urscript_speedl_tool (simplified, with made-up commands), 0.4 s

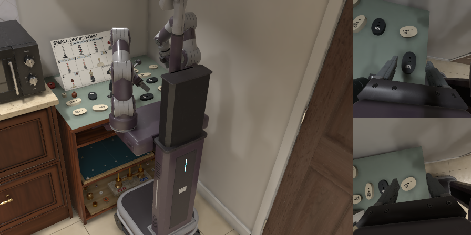R 40 922 1803, 32 92 23, 59 -1 -80, 72. L -118 992 1693, 54 74 40, 59 1 -81, 74. Base. Camera 1884, 4 58 81, 100 -7 0

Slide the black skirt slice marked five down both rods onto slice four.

right: speedl(in_tool([0.064, 0.009, -0.005, 0.00, 0.00, 0.00]), a=5)
right: rq_move(60)
left: speedl(in_tool([-0.023, 0.000, 0.065, -0.01, -0.04, -0.01]), a=5)
left: rq_move(55)
set_base([0.000, 0.000, 0.000])
